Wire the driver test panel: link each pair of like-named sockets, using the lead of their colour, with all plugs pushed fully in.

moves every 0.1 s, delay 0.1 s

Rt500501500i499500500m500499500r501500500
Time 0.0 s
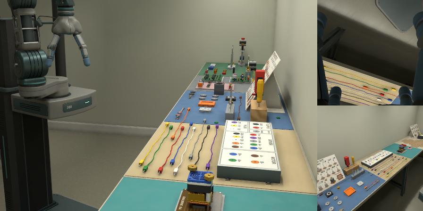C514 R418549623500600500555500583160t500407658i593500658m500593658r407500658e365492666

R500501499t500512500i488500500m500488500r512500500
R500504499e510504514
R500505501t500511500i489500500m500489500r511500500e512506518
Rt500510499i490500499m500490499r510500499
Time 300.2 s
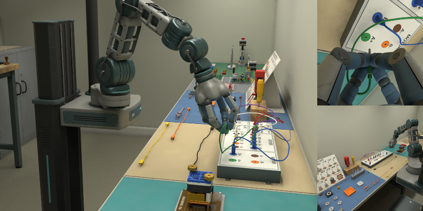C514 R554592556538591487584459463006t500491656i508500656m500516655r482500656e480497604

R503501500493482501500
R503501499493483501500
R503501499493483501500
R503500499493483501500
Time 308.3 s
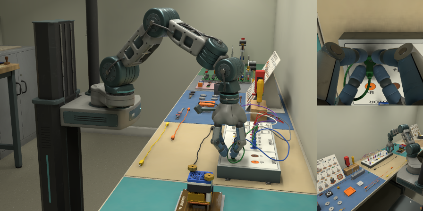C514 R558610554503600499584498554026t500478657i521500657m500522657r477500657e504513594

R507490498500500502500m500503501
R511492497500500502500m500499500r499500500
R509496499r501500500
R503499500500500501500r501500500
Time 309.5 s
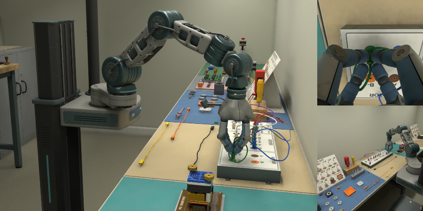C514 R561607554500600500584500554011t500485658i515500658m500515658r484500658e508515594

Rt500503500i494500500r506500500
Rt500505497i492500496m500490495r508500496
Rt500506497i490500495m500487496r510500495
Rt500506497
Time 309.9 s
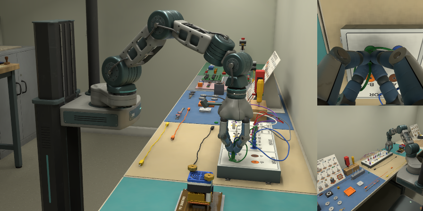C514 R561607554500600499584500554004t500489657i512500658m500512657r487500658e508515594

Ri491500495m500490496
Rt500505498i492500496m500490495r510500495
R499503500t500506497i491500495m500489494r511500494
Rt500507496i490500494m500488493r512500493
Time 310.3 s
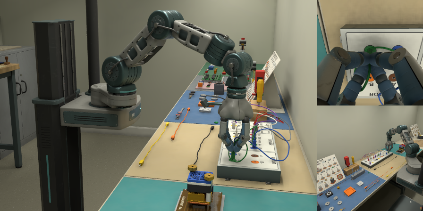C514 R561607554500600500584500554002t500489657i509500657m500510657r488500657e508515594

Rt500508496i489500494m500487493r513500493
Ri488500493m500486492r514500492
R500503499t500509496i487500493m500485492r515500492
R500504499t500509495i486500492m500484491r516500491
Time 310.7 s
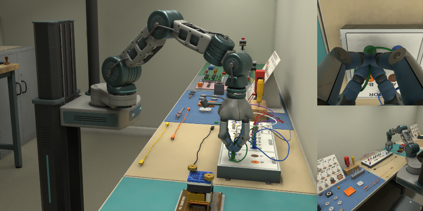C514 R561607554500600500584500554000t500490657i509500656m500509657r489500657e508515594

R499506500t500510494i485500491m500483490r517500490
R499509500t500511494i484500490m500482489r518500489
R499512499t500512493i483500489m500481488r519500488
R499514499i482500489m500480488r520500488
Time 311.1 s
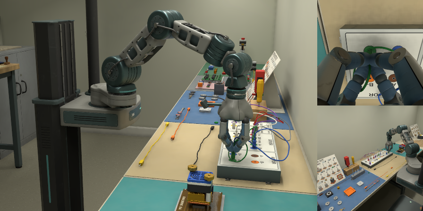C514 R561607554501600499584500554000t500490656i508500656m500509656r489500657e508515594

R499515499t500513492i481500488m500479487r521500487
R499515499t500514492i480500487m500478486r522500486
R499515499i479500486r523500485
Rt500515491i478500485m500477484r524500484
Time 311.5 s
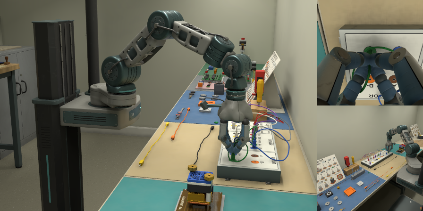C514 R561608554501600499584500554000t500490656i508500655m500508656r489500657e508515593

Rt500516491i477500485m500476484r525500484
Rt500517490i476500484m500475483r526500482
Ri475500483m500474482r527500482
R500512499t500515491i478500485m500476484r525500484
R500509499t500504496i491500493m500490493r511500492
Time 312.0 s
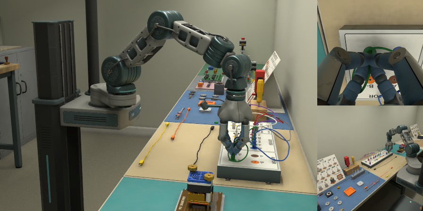C514 R561608554501600499584500554000t500490656i508500655m500508656r489500657e508515594

R499505499t500491500i509500500m500509500r494500499
R499502499t500485502i517500502m500517502r486500501
R499498499t500484502i519500503m500519502r484500502
R500494499t500490501i514500502m500517502
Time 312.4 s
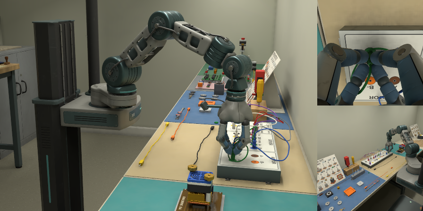C514 R561608554500600500584500554025t500477657i521500657m500521657r479500657e508515594

R501490500t500497500i505500501m500506501r495500501
R501485500m500500501
R499476502i499500500m500497500r501500500
R498467506501502500500i499500500
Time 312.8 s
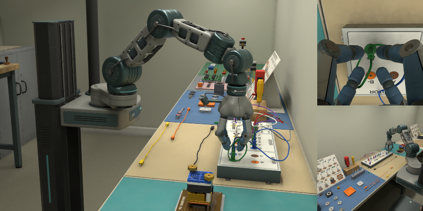C514 R561602554500600500584500554034t500474657i526500657m500527658r474500658e507513595

R494468515502506500500
R488480530504512499500
R483492543506516499500
R480497549507517500500
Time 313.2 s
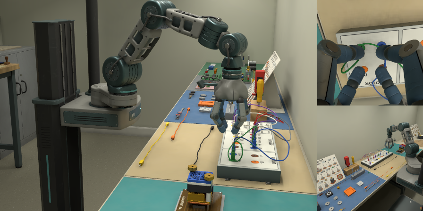C514 R557592566502600504591497540033t500474657i526500657m500526658r474500658e499504601

R479499551507517501500
R479500552507518501500e475485517
R479501552508518501500e475487516
R479501551508517501500
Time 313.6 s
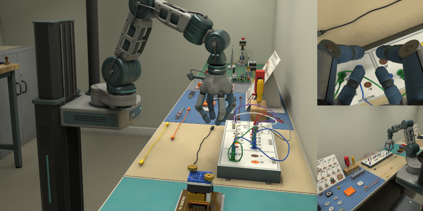C514 R548592588503599513599495515033t500474657i526500657m500526658r474500658e488497610

R481500552508517502500
R480500552508517502500
R479500552508517502500
R480500552508517503500
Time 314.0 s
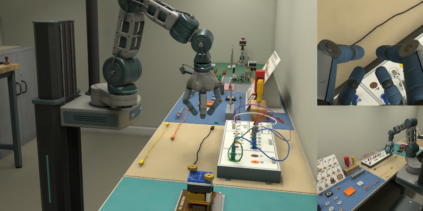C514 R539592610506597522599497489033t500474657i526500657m500526658r474500658e478493619

R480500552508517504500
R480500551509517504500
R480499552509517504500e477500513
R480499552509517505500e475501505
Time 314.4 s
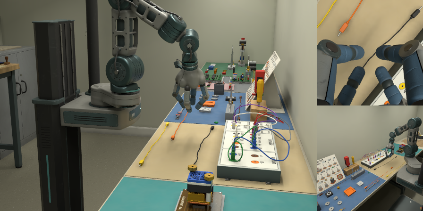C514 R531591632507595531593504464033t500474657i526500657m500526658r474500658e468492626

R480500552509517505500e476502499
R480501551509517505500e479501492
R480503551509517506500e485499485
R479508551509516506500e494498483
